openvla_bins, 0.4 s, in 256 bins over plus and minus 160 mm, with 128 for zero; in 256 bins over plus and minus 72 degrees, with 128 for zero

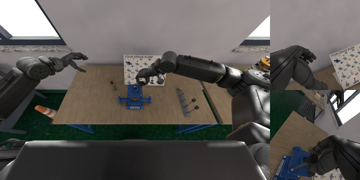R 43 -41 539, -2 54 84, -94 -29 17, 20, tips 13 23 104, 20 54 106, 5 57 105, -9 35 47, -18 35 43. L -280 -143 502, 50 19 85, 0 98 -22, 65, tips 12 0 104, 18 -78 105, 3 -78 105, -11 -79 102, -23 -80 90. Base. Head 0 57. Camera 1590, 0 -54 -84

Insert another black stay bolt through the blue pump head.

128 138 144 128 128 128 18 128 128 128 128 128 128 128 128 128 128 128 128 128 128 128 128 128 128 128 128 128 206 128 128 128 128 128 128 128 128 128 128 128 128 128 128 128 128 128 128 128 128
